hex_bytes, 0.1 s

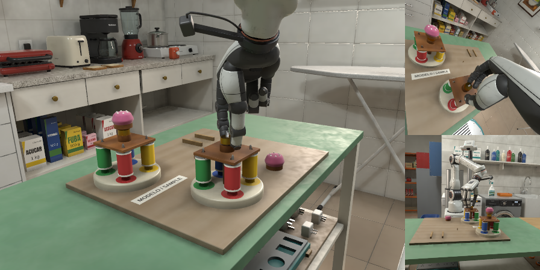R 56 201 640, -1 100 0, -9 0 100, 32, tips 21 40 176, 34 97 179, 8 90 177, -14 57 94, -31 56 84. Camera 339, -1 30 95, 100 2 0

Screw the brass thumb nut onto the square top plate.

85B8327FA800800800C69800800800800800800800815809800800800800800800
